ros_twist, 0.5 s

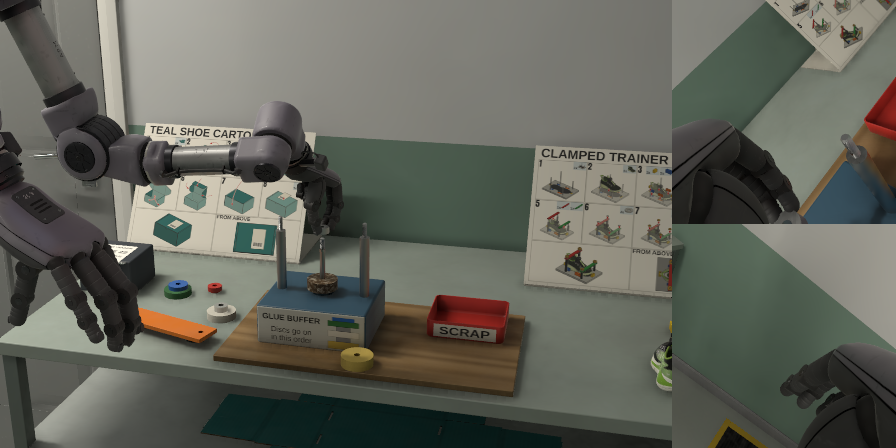R 487 -386 390, 0 0 -100, 100 0 0, 96, tips 15 -12 123, 26 105 124, 5 106 125, -16 106 122, -40 102 103. L 511 412 215, 0 0 -100, -34 -94 0, 18, tips 16 -31 124, 22 -63 124, 5 -65 125, -12 -43 56, -28 -40 51. Base. Camera 928 -1095 763, -24 91 -33, 97 25 0

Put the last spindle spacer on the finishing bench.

right_twist: {linear: {x: 0.000, y: 0.000, z: 0.000}, angular: {x: 0.00, y: 0.00, z: 0.00}}
right_gripper: {position: 0.096}
right_thumb: {thumb_x: 0.000, thumb_y: 0.000, thumb_z: 0.000}
right_index: {index_x: 0.000, index_y: 0.000, index_z: 0.000}
right_middle: {middle_x: 0.000, middle_y: 0.000, middle_z: 0.000}
right_ring: {ring_x: 0.000, ring_y: 0.000, ring_z: 0.000}
right_little: {little_x: 0.000, little_y: 0.000, little_z: 0.000}
left_twist: {linear: {x: -0.004, y: 0.003, z: 0.044}, angular: {x: 0.00, y: 0.00, z: 0.00}}
left_gripper: {position: 0.003}
left_thumb: {thumb_x: 0.000, thumb_y: 0.000, thumb_z: 0.000}
left_index: {index_x: 0.000, index_y: 0.000, index_z: 0.000}
left_middle: {middle_x: 0.000, middle_y: 0.000, middle_z: 0.000}
left_ring: {ring_x: 0.000, ring_y: 0.000, ring_z: 0.000}
left_little: {little_x: 0.000, little_y: 0.000, little_z: 0.000}
cmd_vel: {linear: {x: 0.000, y: 0.000}, angular: {z: 0.000}}
